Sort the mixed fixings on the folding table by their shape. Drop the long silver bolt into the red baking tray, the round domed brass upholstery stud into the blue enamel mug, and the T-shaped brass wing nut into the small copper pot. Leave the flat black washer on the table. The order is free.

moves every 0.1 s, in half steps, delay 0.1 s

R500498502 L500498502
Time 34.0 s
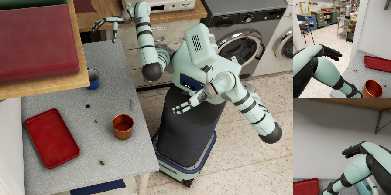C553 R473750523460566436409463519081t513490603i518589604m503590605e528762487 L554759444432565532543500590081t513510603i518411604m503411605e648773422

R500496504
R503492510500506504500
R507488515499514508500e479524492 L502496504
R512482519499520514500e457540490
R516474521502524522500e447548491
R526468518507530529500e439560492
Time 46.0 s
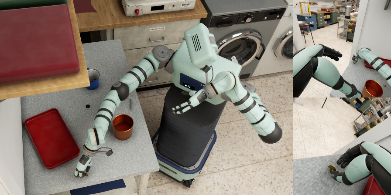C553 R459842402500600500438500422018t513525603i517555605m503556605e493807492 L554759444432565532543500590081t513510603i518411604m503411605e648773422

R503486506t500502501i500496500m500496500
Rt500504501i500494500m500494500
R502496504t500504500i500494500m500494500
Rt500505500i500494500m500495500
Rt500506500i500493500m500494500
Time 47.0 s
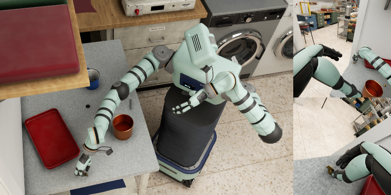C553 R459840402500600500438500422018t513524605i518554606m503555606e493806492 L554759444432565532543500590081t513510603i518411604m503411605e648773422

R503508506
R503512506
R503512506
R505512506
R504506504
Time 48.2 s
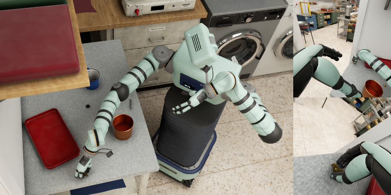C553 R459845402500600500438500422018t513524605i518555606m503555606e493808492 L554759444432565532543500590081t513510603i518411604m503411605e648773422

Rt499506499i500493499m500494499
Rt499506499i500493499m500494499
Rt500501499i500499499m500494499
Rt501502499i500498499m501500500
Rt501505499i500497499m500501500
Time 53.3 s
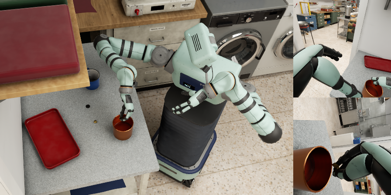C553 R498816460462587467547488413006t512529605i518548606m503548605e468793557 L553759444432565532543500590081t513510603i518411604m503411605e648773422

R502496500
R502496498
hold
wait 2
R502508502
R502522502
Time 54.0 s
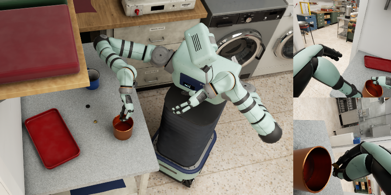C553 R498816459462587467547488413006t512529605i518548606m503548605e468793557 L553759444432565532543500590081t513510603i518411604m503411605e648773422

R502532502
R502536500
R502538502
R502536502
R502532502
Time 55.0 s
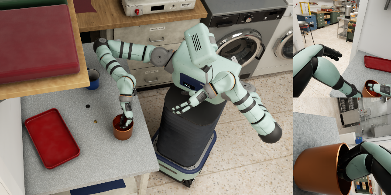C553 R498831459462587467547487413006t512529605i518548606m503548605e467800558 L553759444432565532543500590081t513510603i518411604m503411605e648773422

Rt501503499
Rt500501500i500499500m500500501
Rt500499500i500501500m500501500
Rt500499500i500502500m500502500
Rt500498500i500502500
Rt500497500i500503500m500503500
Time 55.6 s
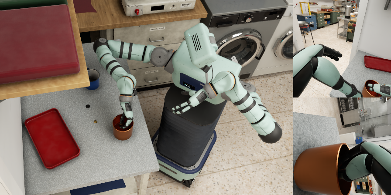C553 R498831459462587467547487413008t512528605i518549606m503549605e467800558 L553759444432565532543500590081t513510603i518411604m503411605e648773422

Rt500493500i500507500m500507500
Rt500495499m500506500
hold
Ri500501499
hold
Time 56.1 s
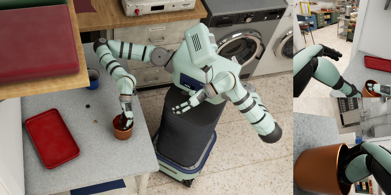C553 R498831459462587467547487413021t512523604i518556606m503556605e467800558 L553759444432565532543500590081t513510603i518411604m503411605e648773422

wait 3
L502498502
R502492502
R502486502e502492498 L502500500e502500500
R502480502e502486500 Le506498499
R502478502498500500500e504486500 Le506496501
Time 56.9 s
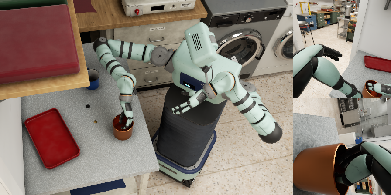C553 R498829459462587467547487413021t512522604i518556605m503556605e467799558 L553759444432565532543500590081t513510603i518411604m503411605e648772422

R502476502e504486498 Le506496501
R502470502e504480498 Le508494501
R502468502e504480500 Le510492501
R502466500e506474499 Le510490503
R504462502e506470499 Le511490505
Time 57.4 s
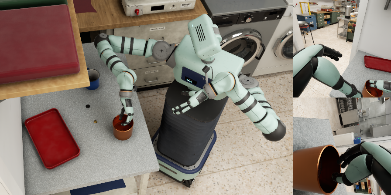C553 R498822459463587467547487413021t512522604i518556605m503556605e468793559 L553759444431565532543501590081t513510603i518411604m503411605e651770423

R502460504e506470499 Le511490505
R502460502e506470499 Le509492505
R502458500e508466499 Le511488505
R502456500e508462499 Le513486507
R502456502e508462499 Le511488507
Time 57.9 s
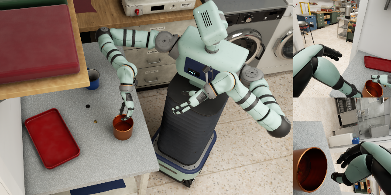C553 R498811460462586467547487413021t512522604i518556605m503556605e470783559 L553759444431565532543500590081t513510603i518411604m503411605e654766425

R502456502e508464499 Le511488507
R502454502e508462499 Le511486507
R500456500e506462499 Le509488507
R502458500e506466497 L502498502e507490507
R502458500e506466497 Le507490507
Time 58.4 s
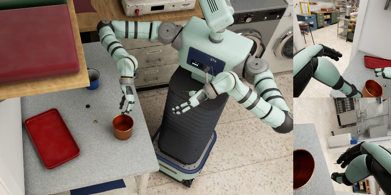C553 R498799460463587467547487413021t512522604i518556605m503556605e472771560 L553759444431565533543500590081t513510603i518411604m503411605e657761427

R500458502e506464499 Le507488507
R502462502e506468499 Le507490507
R502464502e506468497 Le507490507
R502466502e506470497 L502496502e507490507
R502472502e506472497 Le505490508
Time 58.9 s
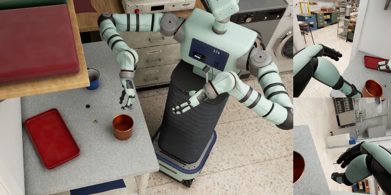C553 R498789460463587467547487413021t512522604i518556605m503556605e474761561 L553759444432565533543500590081t513510603i518411604m503411605e660758429

R502474500e504474498 Le505490508
R502478500e504480498 Le505494506
R502482502 L502496502
R502484502e502490498 Le500496502
L502496502
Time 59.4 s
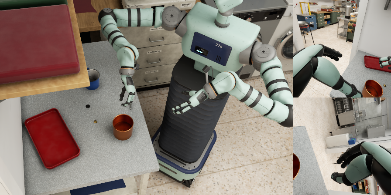C553 R498784459462587467547487413021t512522604i518556605m503556605e475755561 L553759444432565533543500590081t513510603i518411604m503411605e661756431

hold
R502496502
hold
hold
hold
R501502516500490500500t501497500i500504500m500504500
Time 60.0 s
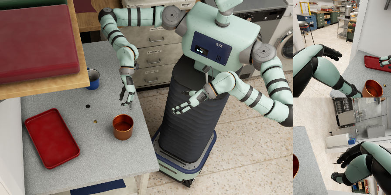C553 R498783459462587467547487413021t512522604i518556605m503556605e475754561 L553759444432565532543500590081t513510603i518411604m503411605e661755431

R501510530502478500500
R500514538502470500500m500503500
R500518544500466500500
R500520546500464500500
R500522544502464500500
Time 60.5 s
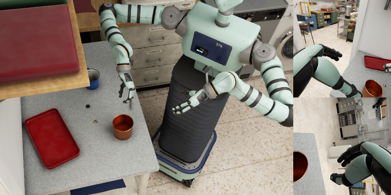C553 R498787467470587460564487425028t513520604i518560605m503560605e475753571 L553759444432565532543500590081t513510603i518411604m503411605e661755431

R500526542506466499500
R504530540510468499500
R508538537516468499500
R508544537522468498500
R510546537524470498500
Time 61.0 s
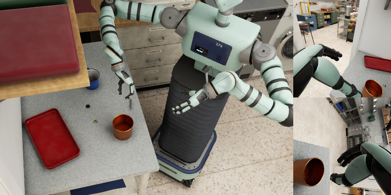C553 R498796478484590459585491448028t513520604i518560605m503560605e476754578 L553759444432565532543500590081t513510603i518411604m503411605e661755431

R511548535524472498500
R511550535524472498500
R511548535524472500500
R511548535526472500500
R511548533524474500500
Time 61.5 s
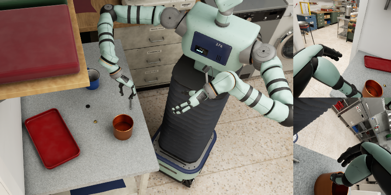C553 R501811489495597477596498473028t513520604i518560605m503560605e475760574 L553759444432565532543500590081t513510603i518411604m503411605e661755431

R511548533524474500500
R511550531522476500500
R508550523516480499500
R508550517512486499500
R505548512508492501500
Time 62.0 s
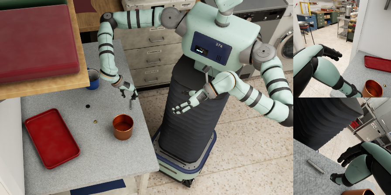C553 R503826497500600496600500496028t513520604i518560605m503560605e476767567 L553759444432565532543500590081t513510603i518411604m503411605e661755431

R503540506
R504522502
hold
R502496502500500500500
hold
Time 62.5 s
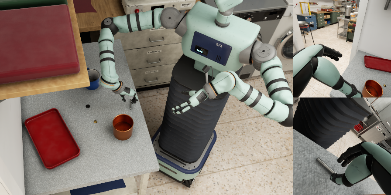C553 R504835499500600500600500500028t513520604i518560605m503560605e477772565 L553759444432565532543500590081t513510603i518411604m503411605e661755431

hold
R507506505
R511516509
R513522511
R511526511
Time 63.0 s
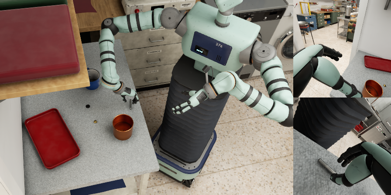C553 R505838500500600500600500500028t513520604i518560605m503560605e477773566 L553759444432565532543500590081t513510603i518411604m503411605e661755431

R509524507
R507520505
R504516504
R502512502e503504494
Re501498494
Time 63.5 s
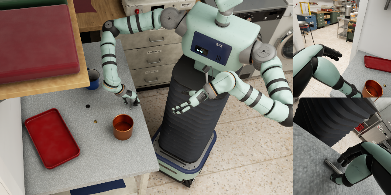C553 R506845501500600500600500500028t513520604i518560605m503560605e478777567 L553759444432565532543500590081t513510603i518411604m503411605e661755431

hold
hold
hold
R502498500t500502500i500499500m500498500
Rt500504500i500497500m500495500
hold
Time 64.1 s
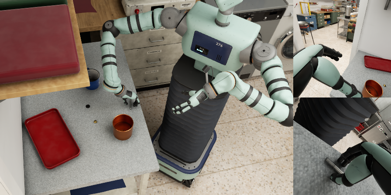C553 R506845501500600500600500500026t513520604i518559605m503559605e478777566 L553759444432565532543500590081t513510603i518411604m503411605e661755431

Rt500503500i500496500m500495500
R502496502t499503500i500497500m500495500
Ri500496500m500495500
Rt500503500i500496500m500495500
Rt500503500m500495500
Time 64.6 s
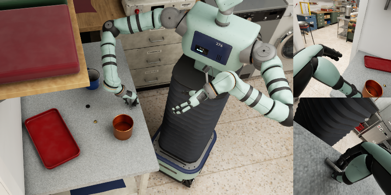C553 R506845501500600500600500500015t513525604i518554605m503551605e478777566 L553759444432565532543500590081t513510603i518411604m503411605e661755431

Rt500503500i500496500m500495500
Rt500503500i500496500m500495500
Rt500503500m500495500
Rt500499500i500496500m500499499
Ri500496500m500500499
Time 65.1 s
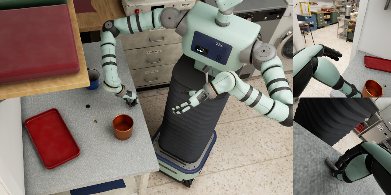C553 R506845501500600500600500500007t513528604i518549605m503545606e478777566 L553759444432565532543500590081t513510603i518411604m503411605e661755431

Ri500496500
Ri499495500
Rt500502500i499500500
Rt500505499i499499499m500499500
hold
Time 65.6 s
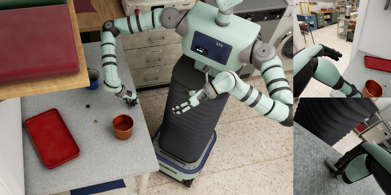C553 R506845501500600500600500500007t513526604i517545606m503545605e478777566 L553759444432565532543500590081t513510603i518411604m503411605e661755431

Rt500505499i500498499
Ri500497499m500498499
hold
R502496502
R502490502
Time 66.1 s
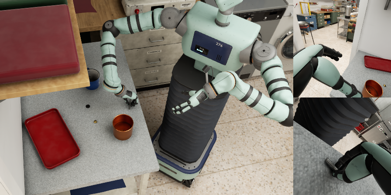C553 R506845501500600500600500500005t513528604i517546605m503545605e478777566 L553759444432565532543500590081t513510603i518411604m503411605e661755431

R502484500
R502480500
R502480502
R502480502
R502482502
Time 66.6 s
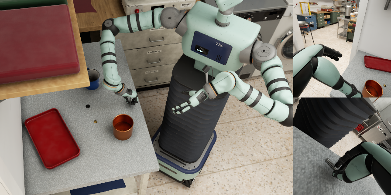C553 R506841501500600500600500500005t512528604i517546605m503545605e478775567 L553759444432565532543500590081t513510603i518411604m503411605e661755431

R502488502
hold
hold
hold
R500478500
R498460498498502502500
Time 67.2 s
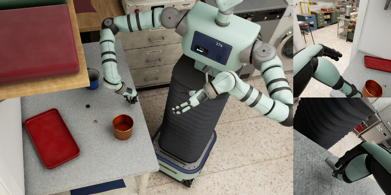C553 R506839501500600500600500500005t512528604i517546605m503545605e477773567 L553759444432565532543500590081t513510603i518411604m503411605e661755431

R489454493492508505500
R481452488489512507500
R472456485485516511500
R466460479481520514500
R462464477479524516500
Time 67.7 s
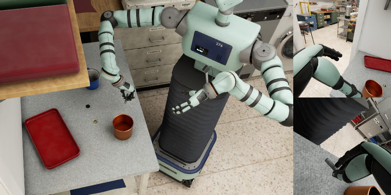C553 R501827498492599490599507489005t512528604i517546605m503545605e476766571 L553759444432565532543500590081t513510603i518411604m503411605e661755431

R460464476477524516500
R459464474477524516500
R460464476477524516500
R460464476477524516500
R461464473477524516500
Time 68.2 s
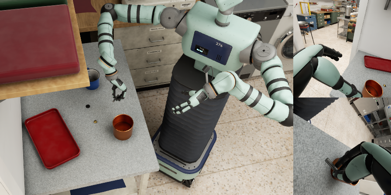C553 R488818490473593474592517464005t512528604i517546605m503545605e476760578 L553759444432565532543500590081t513510603i518411604m503411605e661755431

R461464473478524518500
R460466476478524518500
R460466476477524516500
R461466473477524516500
R461464473478526518500
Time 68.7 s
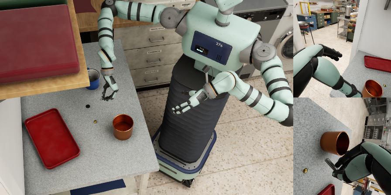C553 R475808482452580465577520440005t512528604i517546605m503545605e476756581 L553759444432565532543500590081t513510603i518411604m503411605e661755431

R459464474478526518500
R459466472477524516500
R459470472477524516500
R455480472477526514500
R449494471477526508500
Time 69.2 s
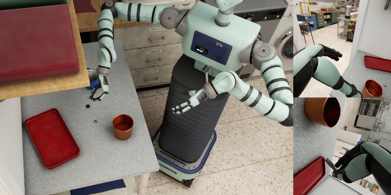C553 R462800474432564464558515420005t512528604i517546605m503545605e476758580 L553759444432565532543500590081t513510603i518411604m503411605e661755431

R439512472478526500500
R433528470477526494500
R429540471477526490500
R427546469477526488500
R427550469477526488500
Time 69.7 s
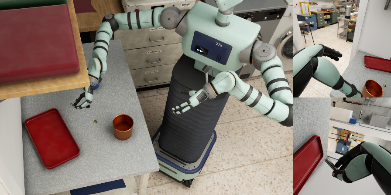C553 R443806465427560468536494407005t512528604i517546605m503545605e478773573 L553759444432565532543500590081t513510603i518411604m503411605e661755431

R427550471479526488500
R427550471479526488500
R431550472479524488500
R444550477483522490500
R456552482485518491500
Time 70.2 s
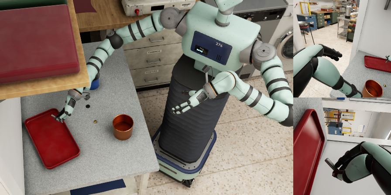C553 R422821457428563472512472405005t512528604i517546605m503545605e483787557 L553759444432565532543500590081t513510603i518411604m503411605e661755431

R475552488491510495500
R489550495496506498500
R498544498
R502536502
R504518502
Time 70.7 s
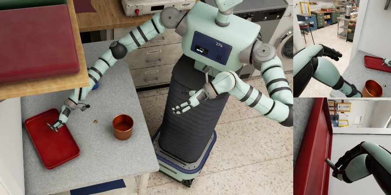C553 R417835454428565473504466406005t512528604i517546605m503545605e488790544 L553759444432565532543500590081t513510603i518411604m503411605e661755431

hold
hold
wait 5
Rt500502500i500499500m500499500
R504496504t501500500i500499500m500499500
Rt500499500i500501500m500501500
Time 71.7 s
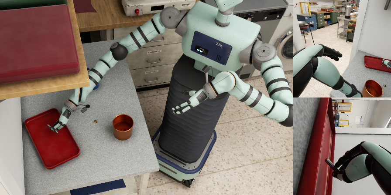C553 R417837454428565474504466406006t512527605i517546605m503545605e489791542 L553759444432565532543500590081t513510603i518411604m503411605e661755431

Rt500498500i500502500m500502500
Rt500498500i500503500m500503500
Rt500497500i500504500m500504500
Rt500495500i500508500m500509500
Rt500497500
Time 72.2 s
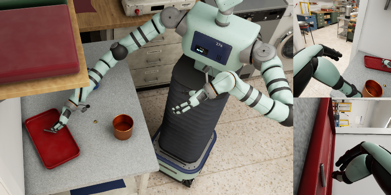C553 R417837454428565474504466406012t513524605i518549605m503549605e489791542 L553759444432565532543500590081t513510603i518411604m503411605e661755431

Rt500499500
hold
Ri500501500
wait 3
R506476501t500497500i500504500m500504500
R508458501498500496500
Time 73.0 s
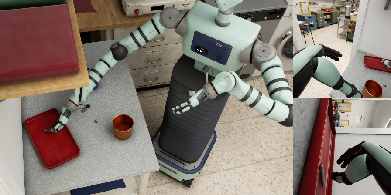C553 R417837454428565474504466406021t513522605i518556605m503556605e489791542 L553759444432565532543500590081t513510603i518411604m503411605e661755431

R512446503495502490500t500497500i500503500
R519442506495502486500
R527440506490504479500
R533440507487504473500
R535440507487504469500
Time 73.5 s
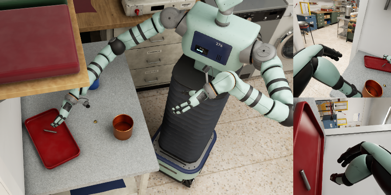C553 R421824455435571472497461408028t512519605i518560605m503560605e486790551 L553759444432565532543500590081t513510603i518411604m503411605e661755431

R535440507485506467500
R535442507485506467500
R535442507485504467500
R535442507485506467500
R535446509487506469500
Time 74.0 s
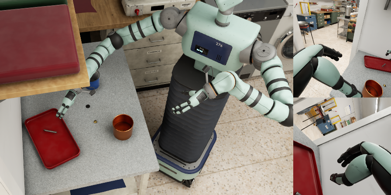C553 R431808456458583464479452415028t513519605i518560605m503560605e483788559 L553759444432565533543500590081t513510603i518411604m503411605e661755431

R535456509489508471500
R535470511493512472500
R538492515502516476500
R538512519508520479500
R536524521512524481500
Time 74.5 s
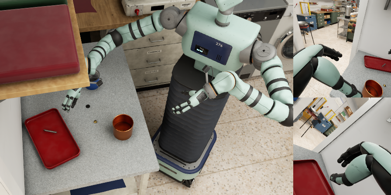C553 R441800459477589461457455422028t512519605i518560605m503560605e483788563 L553759444432565532543500590081t513510603i518411604m503411605e661755431

R536532523514526483500
R536536523516528482500
R536538523516528482500
R536538523516526482500
R536538523516526482500
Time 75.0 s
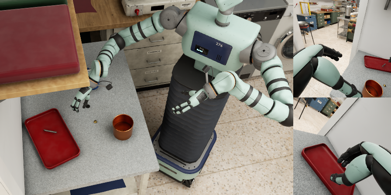C553 R450810466486597478432475431028t512519605i518560605m503560605e487794562 L553759444432565532543500590081t513510603i518411604m503411605e661755431

R536538523516526482500
R536538523519526484500
R536538523519526484500
R534540521516524482500
R528542517513520487500
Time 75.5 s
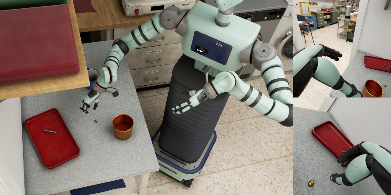C553 R460822473499600496414497449028t512519605i518560605m503560605e491800558 L553759444432565532543500590081t513510603i518411604m503411605e661755431

R521544514511516491500
R515542511507510493500
R509538505504506496500
R504520504
R502504502
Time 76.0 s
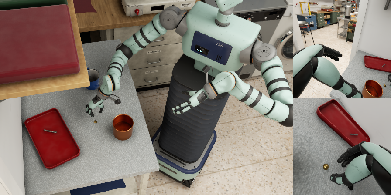C553 R465834476508600503408508461028t512519605i518560605m503560605e496805556 L553759444432565532543500590081t513510603i518411604m503411605e661755431

hold
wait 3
R500496502
R500496500
hold
hold
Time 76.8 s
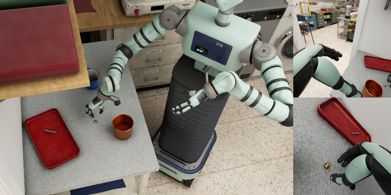C553 R465835476508600504408509461028t512519605i518560605m503560605e496805556 L553759444432565532543500590081t513510603i518411604m503411605e661755431

hold
R500508496500494500500
R497518490500486500500
R495522490498484500500
R495526490498486500500
